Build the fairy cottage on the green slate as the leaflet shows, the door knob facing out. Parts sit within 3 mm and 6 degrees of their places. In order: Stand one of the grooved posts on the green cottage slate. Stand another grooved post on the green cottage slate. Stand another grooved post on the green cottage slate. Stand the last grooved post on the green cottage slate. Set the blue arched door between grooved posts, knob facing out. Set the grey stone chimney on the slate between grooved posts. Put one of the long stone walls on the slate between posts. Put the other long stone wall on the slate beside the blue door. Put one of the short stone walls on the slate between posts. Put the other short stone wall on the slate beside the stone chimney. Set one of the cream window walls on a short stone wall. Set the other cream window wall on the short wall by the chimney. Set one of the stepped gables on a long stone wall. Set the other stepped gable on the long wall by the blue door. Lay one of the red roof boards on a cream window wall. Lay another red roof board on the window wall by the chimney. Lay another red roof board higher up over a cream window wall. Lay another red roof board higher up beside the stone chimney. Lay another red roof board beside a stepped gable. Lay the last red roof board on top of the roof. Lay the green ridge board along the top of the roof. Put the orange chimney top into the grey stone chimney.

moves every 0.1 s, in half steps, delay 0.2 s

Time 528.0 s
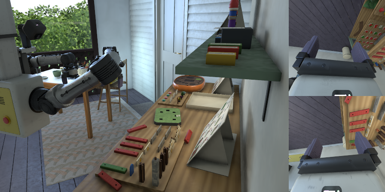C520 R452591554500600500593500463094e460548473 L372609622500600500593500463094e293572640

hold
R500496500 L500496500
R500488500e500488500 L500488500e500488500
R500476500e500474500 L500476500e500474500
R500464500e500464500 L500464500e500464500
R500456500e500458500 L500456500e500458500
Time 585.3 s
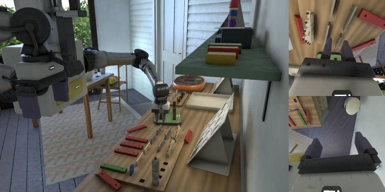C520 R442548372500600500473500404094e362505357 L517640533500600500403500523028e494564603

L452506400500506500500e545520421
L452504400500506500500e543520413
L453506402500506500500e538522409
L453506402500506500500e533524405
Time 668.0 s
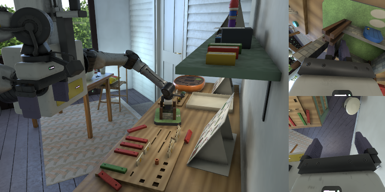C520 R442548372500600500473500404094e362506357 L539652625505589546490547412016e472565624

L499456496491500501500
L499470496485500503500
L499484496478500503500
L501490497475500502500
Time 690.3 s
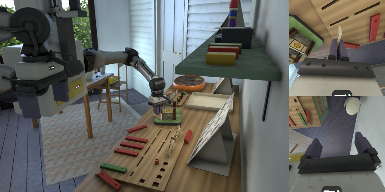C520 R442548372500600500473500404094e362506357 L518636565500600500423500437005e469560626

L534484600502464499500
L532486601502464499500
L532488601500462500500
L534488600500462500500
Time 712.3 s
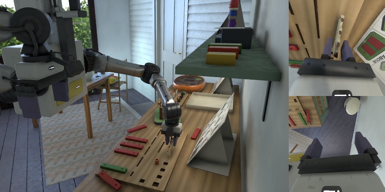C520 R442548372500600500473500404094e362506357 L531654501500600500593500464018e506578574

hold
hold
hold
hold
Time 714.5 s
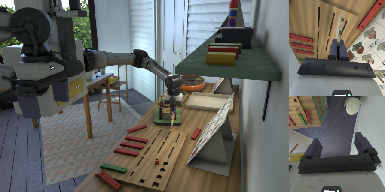C520 R442548372500600500473500404094e362505357 L540629555500600500597500476006e487562612

L515478601500492500500
L515480601500492500500
L516482603500492500500e466486528
L518486601503494501500e470486523
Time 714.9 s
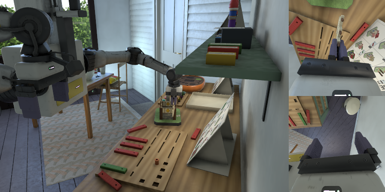C520 R442548372500600500473500404094e362505357 L543624577500600499598500482006e478559621

L518488601503494501500e472490519
L517488600500492500500e475494517
L515490596500492500500e482494512
L513502580502494499500
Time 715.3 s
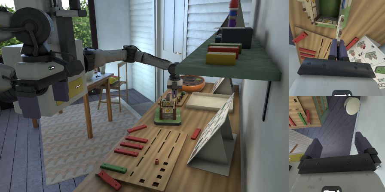C520 R442548372500600500473500404094e362505357 L546622597500600499599500487006e472557625

L510516558502496499500
L505524533
L502522513
L501514502
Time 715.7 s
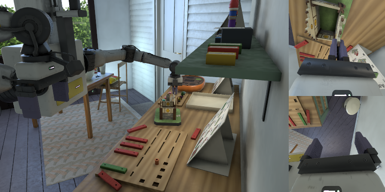C520 R442548372500600500473500404094e362505357 L548624610500600500599500490006e471557626

L502508499
hold
hold
hold
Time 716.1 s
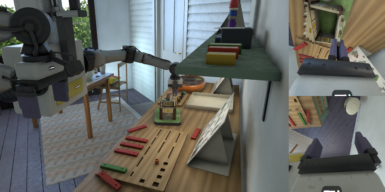C520 R442548372500600500473500404094e362505357 L549626611500600500599500490006e471558625

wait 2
L500502500
L500506500
L500508500
L500508500
L500510500
L500512500
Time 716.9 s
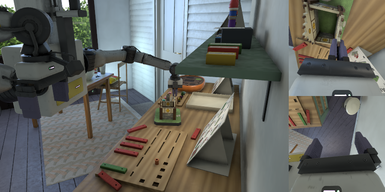C520 R442548372500600500473500404094e362505357 L549628611500600500599500490006e472558625

L500510500
L500510500
L500510500
L500510500
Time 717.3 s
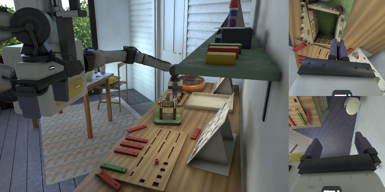C520 R442548372500600500473500404094e362505357 L549630610500600500599500490006e472559625

L500510500
L500510500
L500510500
L500510500
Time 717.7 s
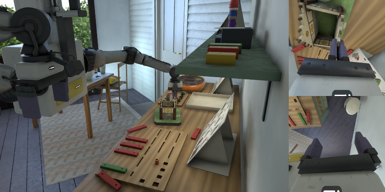C520 R442548372500600500473500404094e362505357 L549632611500600500599500490006e472560624

L500510500
L500510500
L500510500
L500510500
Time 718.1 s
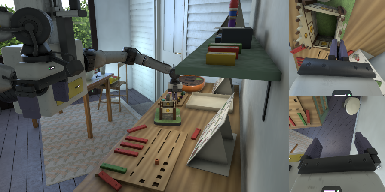C520 R442548372500600500473500404094e362505357 L549634611500600500599500490006e473560624

L500510500
L500510500
L500510500
L500510500
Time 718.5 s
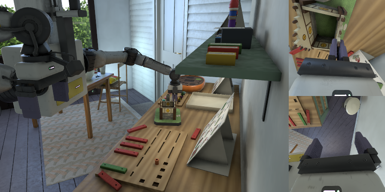C520 R442548372500600500473500404094e362505357 L549637610500600500599500490006e473561623

hold
L500502500
hold
hold
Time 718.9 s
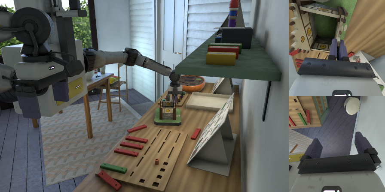C520 R442548372500600500473500404094e362505357 L549638610500600500599500490006e474562623

L500500500500502500510
hold
hold
hold
hold
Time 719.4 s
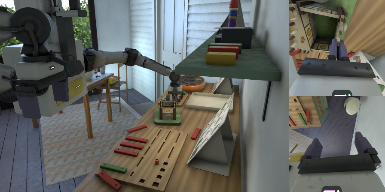C520 R442548372500600500473500404094e362505357 L549638610500600500599500489016e474562623

hold
hold
hold
L500490500
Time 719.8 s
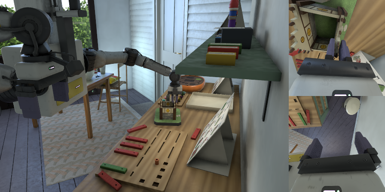C520 R442548372500600500473500404094e362505357 L549638610500600500599500489016e474562623

L500478500
L501458502
L500444500
L498438497
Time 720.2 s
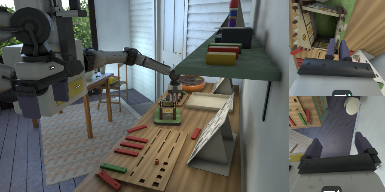C520 R442548372500600500473500404094e362505357 L549633611500600500599500489016e473560624

L491444494498502501528
L473470482498510501500
L453496467500518500500
L435516454500526500500
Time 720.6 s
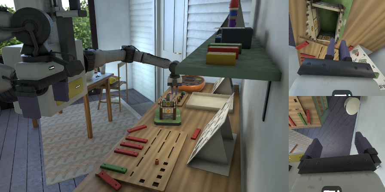C520 R442548372500600500473500404094e362505357 L545622608500600500599500484025e468557627

L425526447500530500500
L420534443500532500500
L420540443498532501500
L421544445498532501500
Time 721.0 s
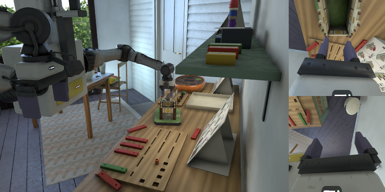C520 R442548372500600500473500404094e362505357 L528629596501600500592500462044e460556632

L422544446500532500500
L421546445500530500500
L421546445498530501500
L421544445499532503500
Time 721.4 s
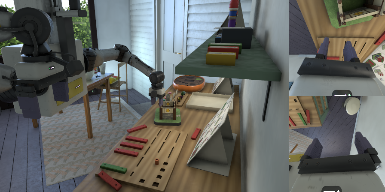C520 R442548372500600500473500404094e362505357 L511639584501600500581499441044e456557633

L423542443500532500500
L423544443500530500500
L425544447498530501500e524516489
L436546456498526501500
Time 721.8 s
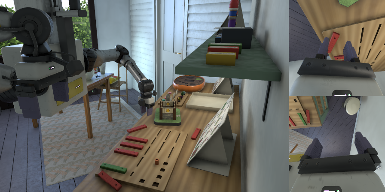C520 R442548372500600500473500404094e362505357 L494648571500600500564500424044e457560632

L453546467500518500500
L470542481501510502500
L489532491500506500500
L496518498
